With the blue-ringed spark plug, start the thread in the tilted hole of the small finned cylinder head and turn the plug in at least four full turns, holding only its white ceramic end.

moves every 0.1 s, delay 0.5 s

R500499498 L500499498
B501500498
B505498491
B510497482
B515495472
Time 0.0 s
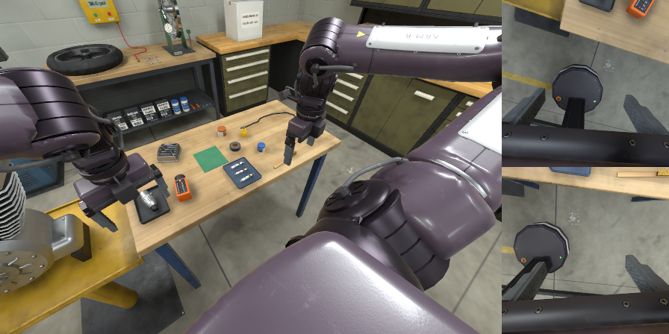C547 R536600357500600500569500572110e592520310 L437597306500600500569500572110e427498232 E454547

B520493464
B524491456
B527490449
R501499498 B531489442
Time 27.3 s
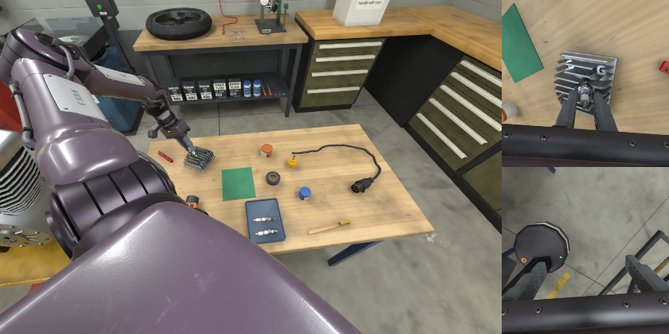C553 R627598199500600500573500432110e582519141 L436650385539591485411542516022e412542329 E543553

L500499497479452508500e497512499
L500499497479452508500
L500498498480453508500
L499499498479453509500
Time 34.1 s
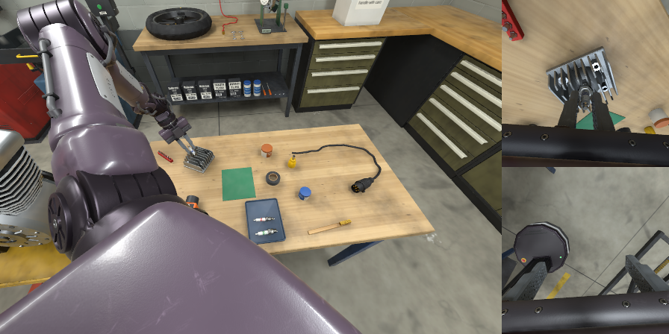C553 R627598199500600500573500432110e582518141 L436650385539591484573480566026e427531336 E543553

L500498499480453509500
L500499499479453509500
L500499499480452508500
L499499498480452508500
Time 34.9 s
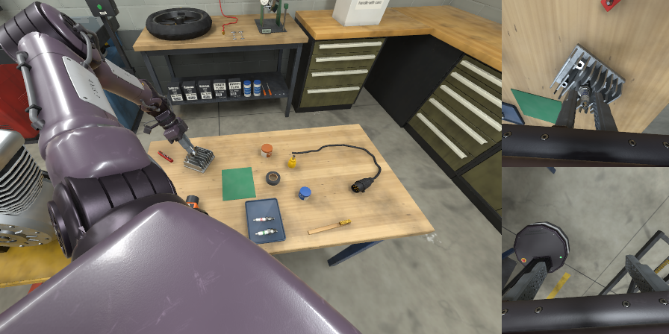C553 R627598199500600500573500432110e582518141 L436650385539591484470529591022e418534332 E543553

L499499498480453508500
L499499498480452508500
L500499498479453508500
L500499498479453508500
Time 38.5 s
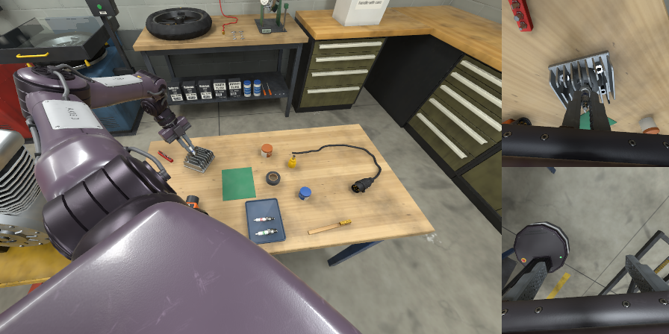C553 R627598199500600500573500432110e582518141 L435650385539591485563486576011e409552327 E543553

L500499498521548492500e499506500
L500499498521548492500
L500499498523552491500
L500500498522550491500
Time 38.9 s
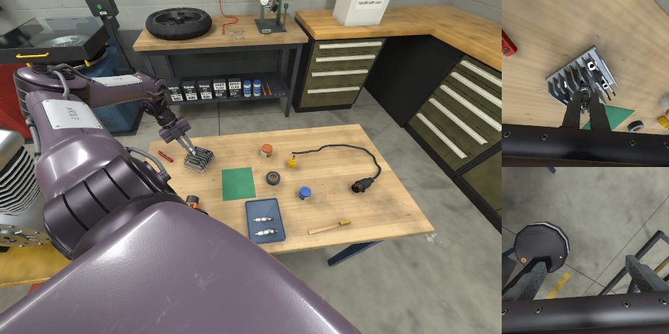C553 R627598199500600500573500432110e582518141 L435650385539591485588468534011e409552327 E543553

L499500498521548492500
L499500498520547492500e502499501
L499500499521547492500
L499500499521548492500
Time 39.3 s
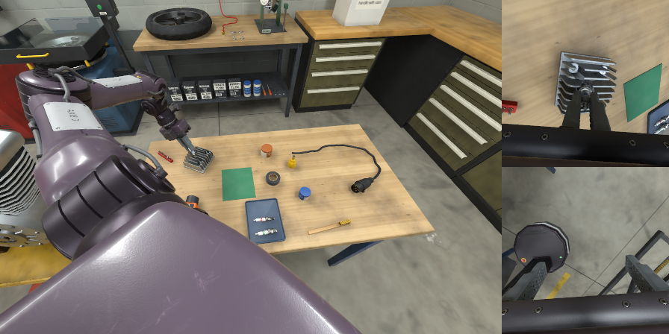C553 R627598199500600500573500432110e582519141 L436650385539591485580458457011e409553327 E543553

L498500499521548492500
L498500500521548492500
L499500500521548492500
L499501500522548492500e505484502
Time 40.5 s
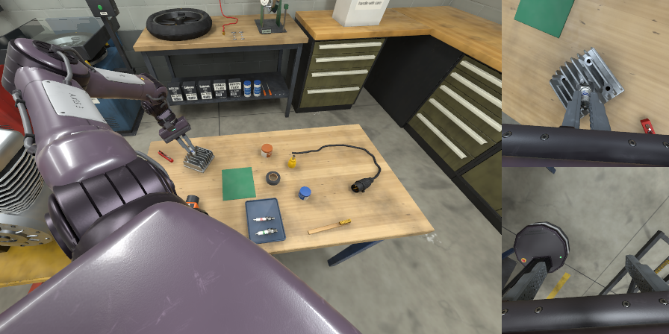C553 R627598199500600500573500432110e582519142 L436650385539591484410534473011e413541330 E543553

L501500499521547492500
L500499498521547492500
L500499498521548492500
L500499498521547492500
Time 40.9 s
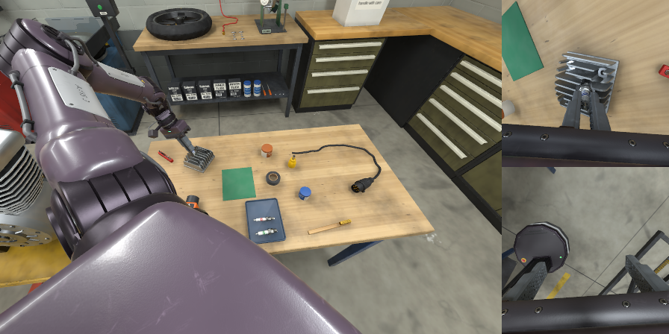C553 R627598199500600500573500432110e582519142 L435650385539591484424542550011e417536331 E543553

L500499498521547492500
L500499498521548492500
L500499498521547492500
L500499498519544493515
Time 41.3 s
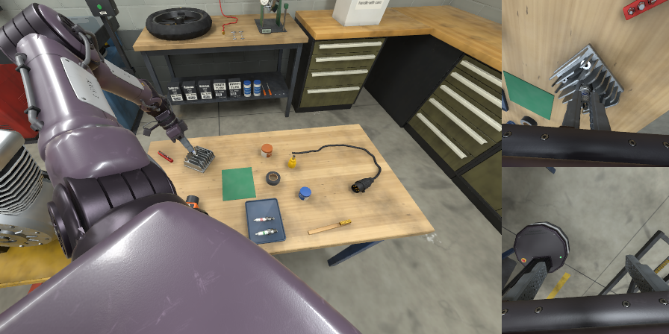C553 R627598199500600500573500432110e582519141 L436650385539591485485523596011e421533333 E543553

L500499498512527496511
L500499498504509499500
hold
L500499498500500500500
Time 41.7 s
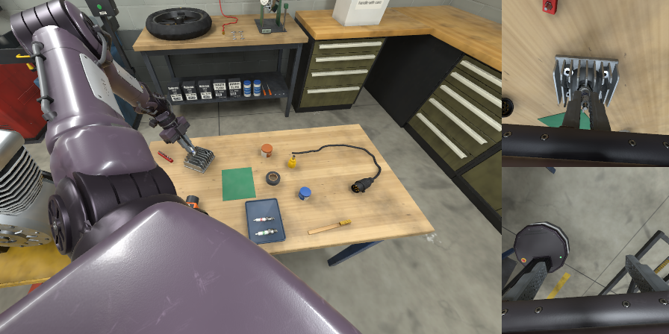C553 R627598199500600500573500432110e582519141 L435650385540590485554490583011e426532336 E543553

hold
L499499500499496501500
L499499500491479504500
L500499499483462506500
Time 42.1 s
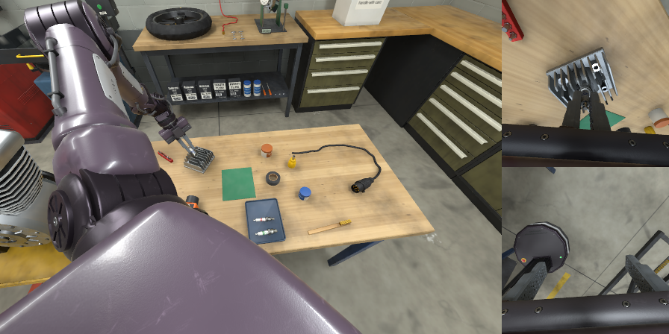C553 R627598199500600500573500432110e582519141 L436650385539591484572480566021e428532337 E543553

L500499498480454508500
L500499498480453509500
L500499499480452508500
L500498499480452508500
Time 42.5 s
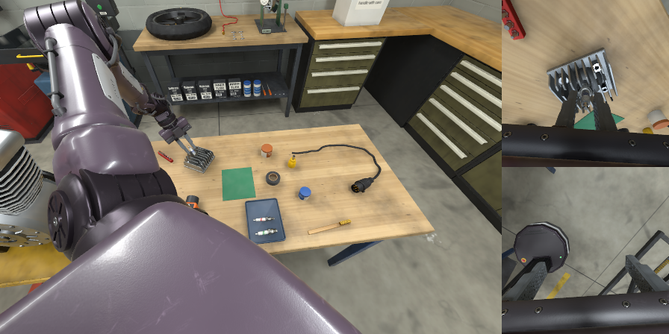C553 R627598199500600500573500432110e582519141 L435650385539591484563486576022e427532337 E543553

L500498499480453508500
L500499499479453508500
L499499499479453509500
L499499499480453509500
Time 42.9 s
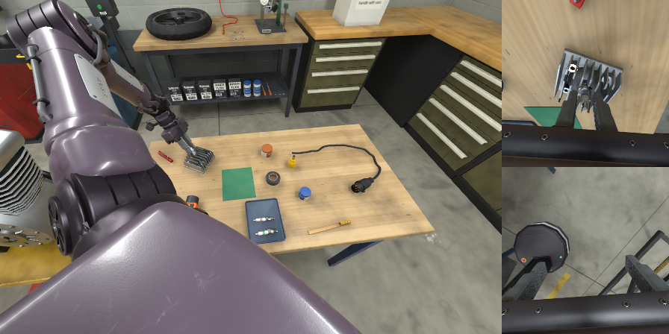C553 R627598199500600500573500432110e582519141 L436650385540591485497518598022e422532334 E543553

L500499499480453508500
L500499498480453508500
L500499498480453509500
L500499498479453509500
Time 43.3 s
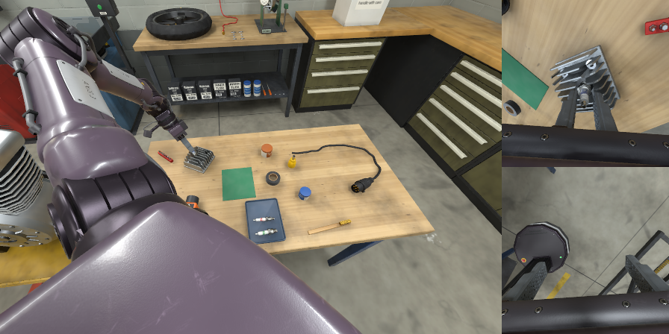C553 R627598199500600500573500432110e582519141 L435650385539591484431540561022e418535331 E543553

L499499498479453508500
L499499499480452508500
L500499498480452508500
L500498498479453508500
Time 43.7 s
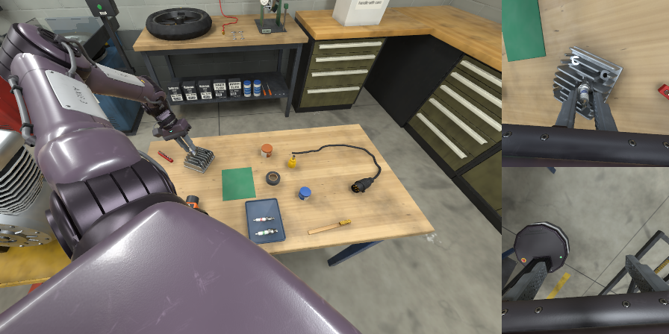C553 R627598199500600500573500432110e582519141 L436650385539591485408537486022e414540329 E543553

L500498498479453509500
L499499497479453509500
L500499498480453508500e498506499
L500499497480453508500
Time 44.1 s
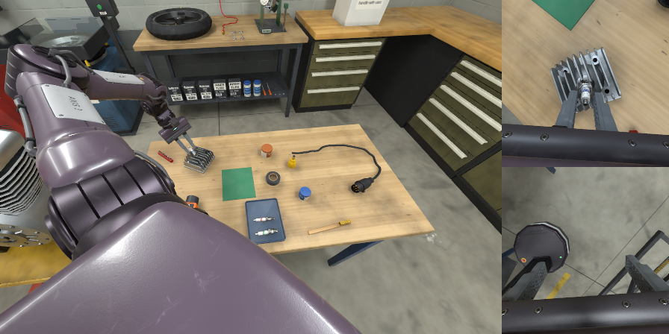C553 R627598199500600500573500432110e582519141 L435650385540591485442512420022e411546328 E543553

L500498497480453508500
L500499497479452508500
L500499498480452508500
L500499498480453509500
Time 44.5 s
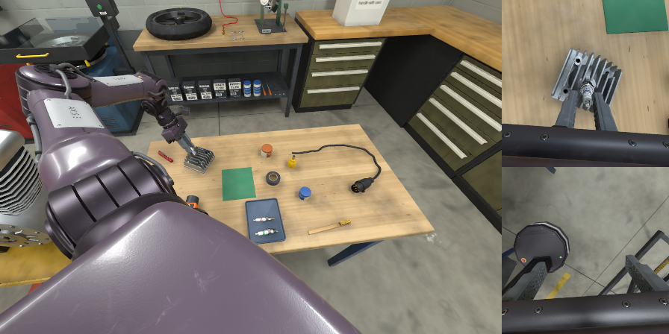C553 R627598199500600500573500432110e582519141 L435650385539591484510479403022e410552327 E543553

L500498498479453508500
L500499497479452508500
L500499498480452509500
L500498498480452508500
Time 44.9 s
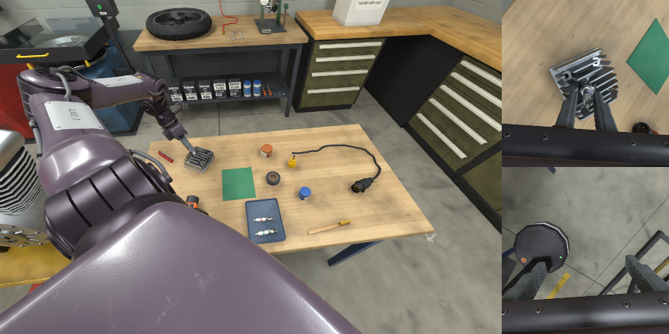C553 R627598199500600500573500432110e582519141 L435650385539591485573459445022e410553327 E543553

L499498498480452508500
L500499498481456508500
L500499498488473505500
L500499498496490501500
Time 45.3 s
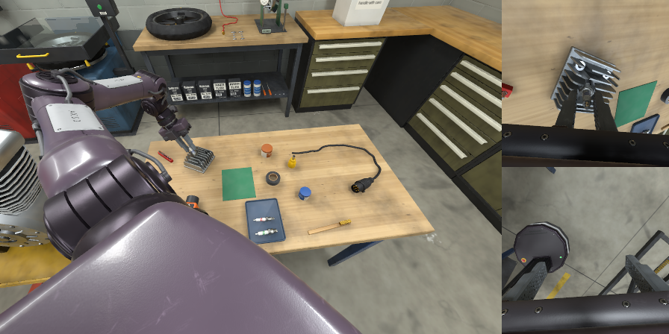C553 R627598199500600500573500432110e582519141 L436650385539591484591464521022e410553327 E543553

hold
hold
L500499498501501500478
hold
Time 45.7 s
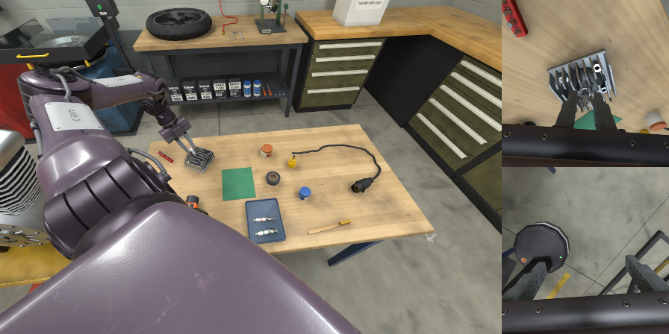C553 R627598199500600500573500432110e582519142 L435650385539591484564486576022e410554327 E543553

L500499498500500500500
hold
hold
hold
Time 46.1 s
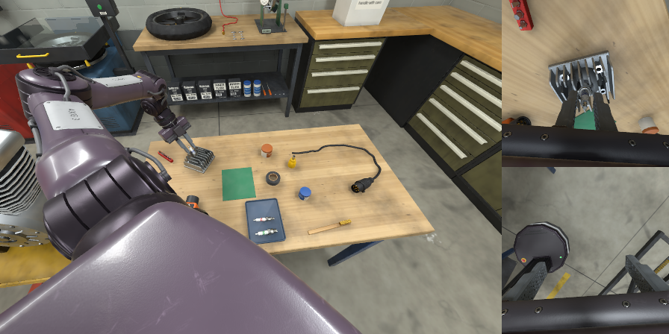C553 R627598199500600500573500432110e582519141 L435650385539591485563486577022e409552327 E543553

L500499498502503499500
L500499498509520497500
L500499498516538494500e501507500
L500499498520546492500
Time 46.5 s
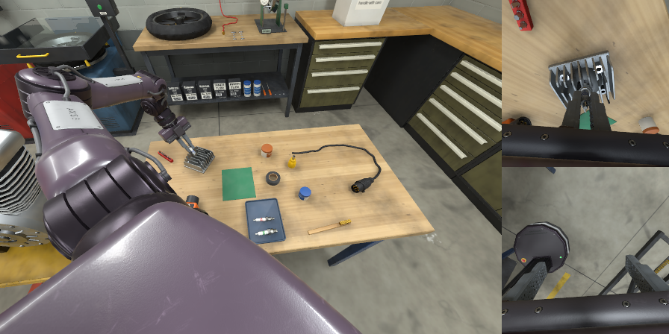C553 R627598199500600500573500432110e582519141 L435650385539591485563486577011e410552327 E543553

L500499498521548492500
L500500498521548492500
L499500498521548492500e500505499
L499500498521548492500
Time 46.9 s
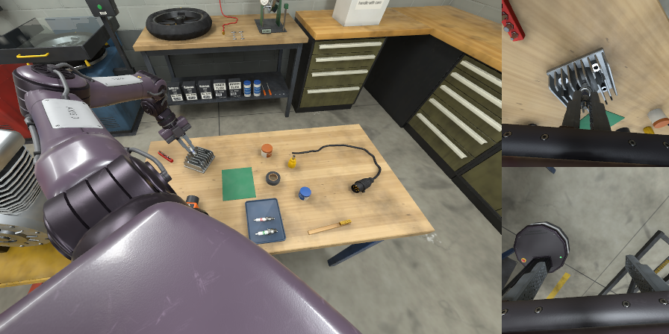C553 R627598199500600500573500432110e582519141 L435650385539591484581474552011e409553327 E543553

L499500498521548492500
L499500498521548492500
L498501498521547492500e500498500
L498501499521547492500e501496501
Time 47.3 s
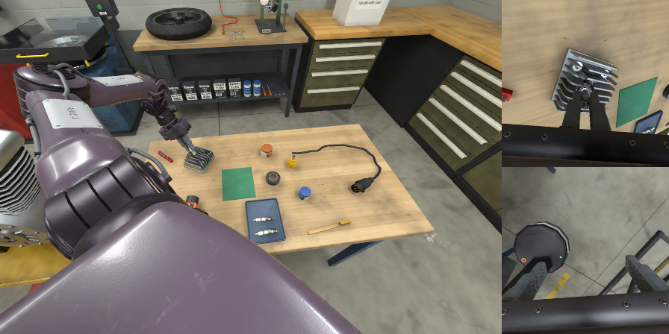C553 R627598199500600500573500432110e582519142 L435649385540591485587458476011e409552327 E543553

L498501499521548493500e502493502
L498501499521548493500
L498501500521547492500
L498501500521548492500
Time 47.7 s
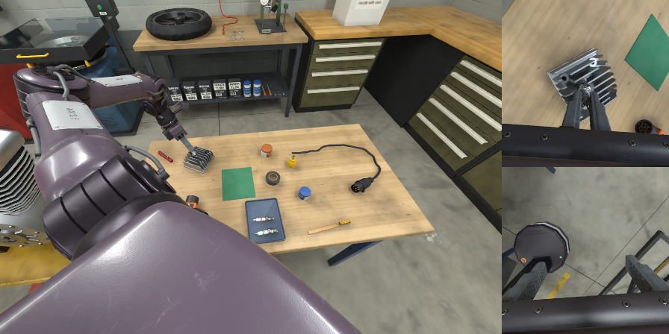C553 R627598199500600500573500432110e581519142 L436649385540590485540468414011e409552327 E543553

L498501501521548492500e508482505
L498501501522548492500
L499501500522547492500
L499501500521547492500
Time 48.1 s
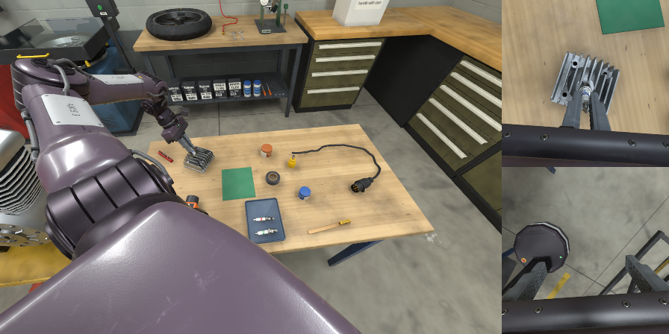C553 R627598199500600500574500432110e582519142 L436649385540590484468497405011e410548328 E543553

L499501501521548492500
L500501501522548492500
L500501500522547492500
L500500500521547492500
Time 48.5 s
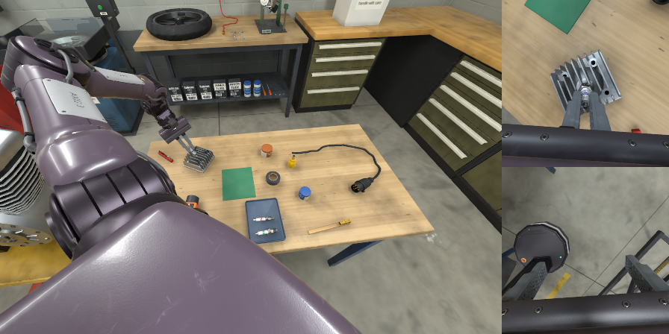C553 R627598199500600500573500432110e582519142 L435649385540590484416529454011e413541330 E543553

L501500500521548492500
L501500500521548492500
L501500499521548491500
L501500498521547491500
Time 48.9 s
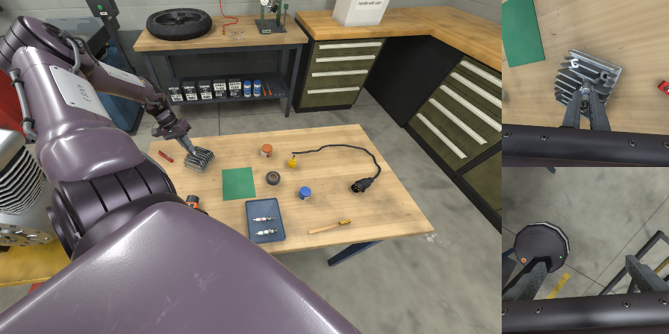C553 R627598199500600500573500432110e582519142 L435650385539591485415542532011e417536331 E543553

L501500498521547492500
L500499498521548492500
L500499498521548492500
L500499498521547492500
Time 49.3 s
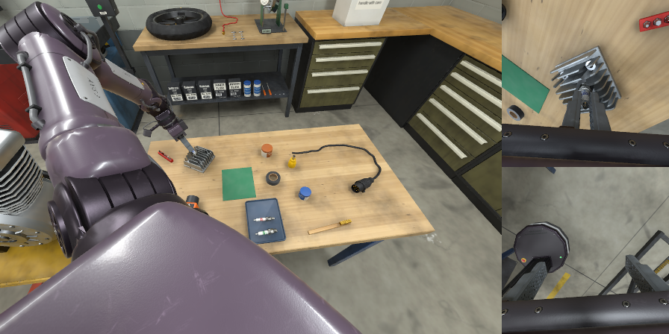C553 R627598199500600500573500432110e582519142 L435650385539591484467530589011e422533333 E543553

L500499498519544493515
L500499498512527496511
L500499498504509498500
hold
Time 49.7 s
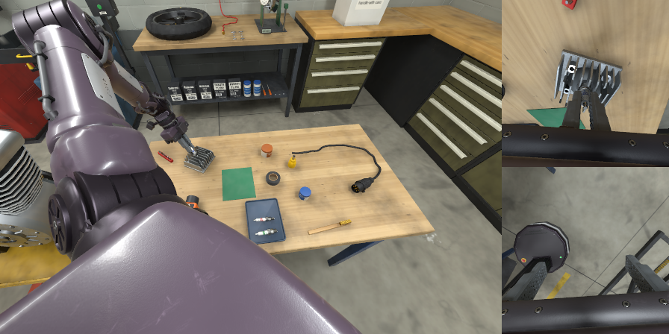C553 R627598199500600500573500432110e582519141 L435650385540591485538499592011e427532336 E543553

hold
L500499499
L500499499499497501500
L500499499491480504500
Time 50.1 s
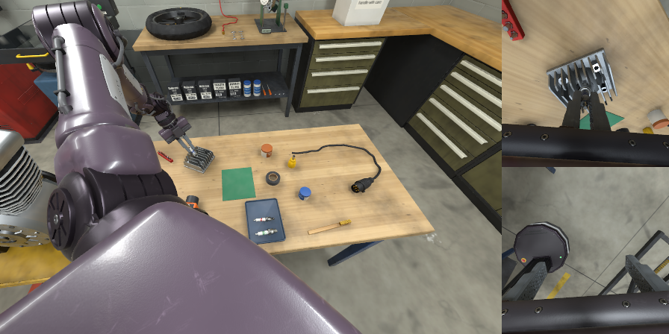C553 R627598199500600500573500432110e582519141 L435650385540591484572480566018e430532338 E543553

L500499499483462507500
L500499499481454508500
L499499499480452508500
L499499498479452508500
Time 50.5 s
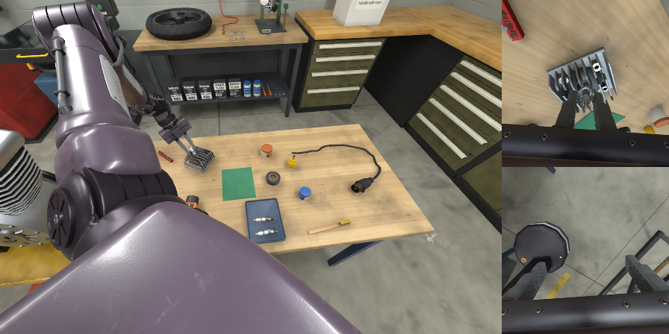C553 R627598199500600500573500432110e582519141 L436650385540591484571481568022e430532338 E543553

L500499499479453509500
L500499499480453509500
L500499499480453508500
L500499499480453508500
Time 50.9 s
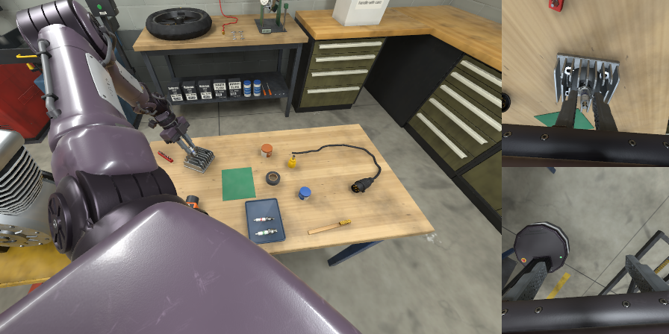C553 R627598199500600500573500432110e582519141 L435650385540591485515510598022e425532335 E543553

L500499499480453509500
L499499498480453509500
L500498498480452508500
L500498499479452508500
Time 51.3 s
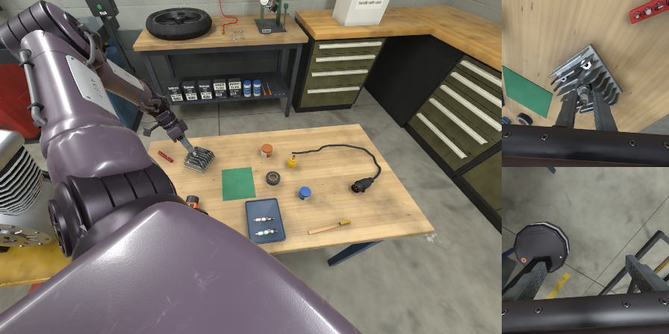C553 R627598199500600500573500432110e582519141 L435650385540591484445537575022e420533333 E543553

L499499499479453508500
L499500498480453508500
L500499498480453508500
L500498498479453509500
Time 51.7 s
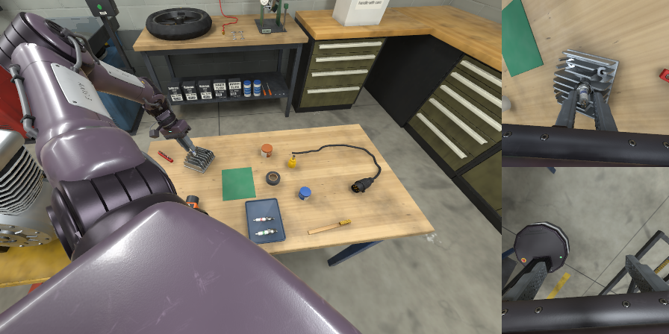C553 R627598199500600500573500432110e582519141 L436650385539591485409541506022e415537330 E543553

L500499498479453509500
L500499498480453508500
L500498498480453508500
L500498498479453508500
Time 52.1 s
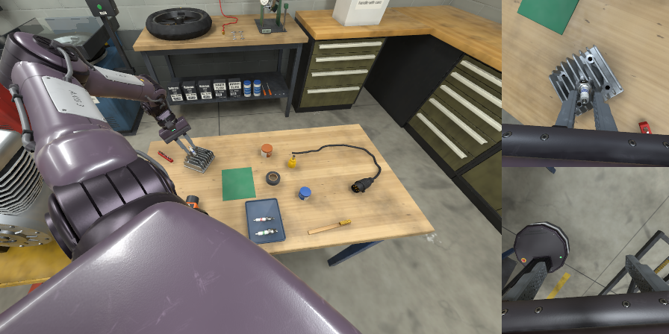C553 R627598199500600500573500432110e582519141 L435650385540591485429520433022e412543329 E543553

L499499497479453508500e500509499
L500499497479453508500
L500498498480453509500e499504499
L500499498480452509500
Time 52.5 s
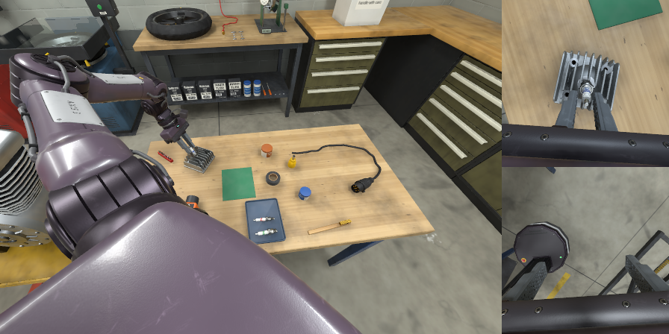C553 R627598199500600500573500432110e582519141 L436650385539591485492487401022e410549328 E543553

L500499497480452508500
L500499497479453508500
L500498499479452508500
L500500498480452508500
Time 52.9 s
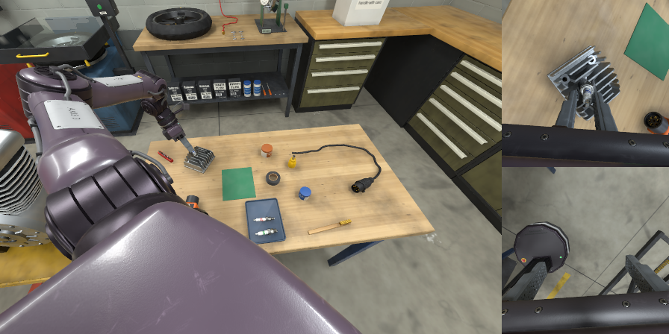C553 R627598199500600500573500432110e582519141 L435650385539591484560462430022e410553327 E543553

L500499498480453508500
L500498498480453508500
L500499498481455508500
L500499498488472505500
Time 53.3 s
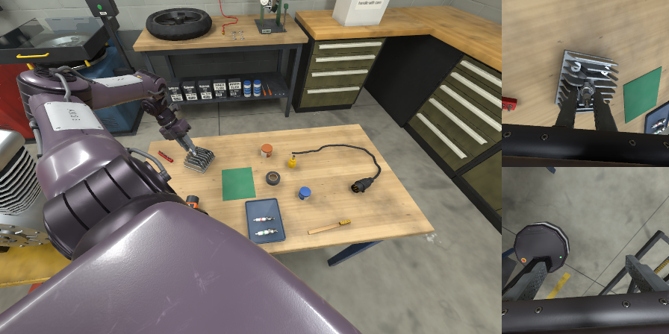C553 R627598199500600500573500432110e582519142 L435650385539591484592460502022e410554327 E543553

hold
L500499498
L499499498500500500500
hold
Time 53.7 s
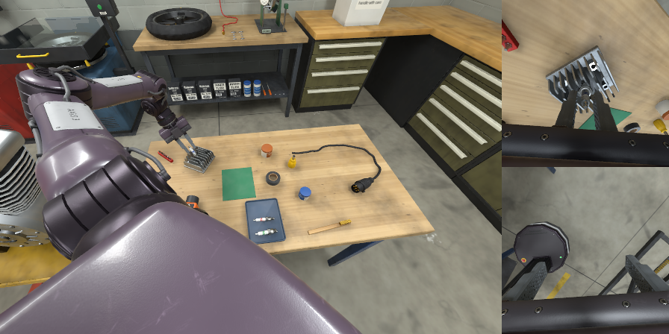C553 R627598199500600500573500432110e582519141 L435650385539591485569482570022e409553327 E543553

hold
L500499499500500500478
hold
L500499498
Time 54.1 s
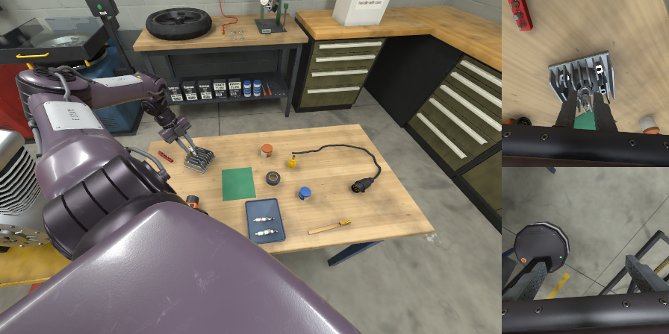C553 R627598199500600500573500432110e582519141 L435650385539591484563486576022e409553327 E543553

hold
hold
hold
L500499498502503499500
